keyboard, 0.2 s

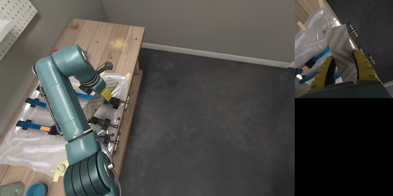R -201 510 219, 0 100 0, 85 0 -52, 50. Base. Camera 732, 0 93 36, 100 0 0

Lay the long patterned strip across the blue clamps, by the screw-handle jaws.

> a42 f9 s11 q4 x9
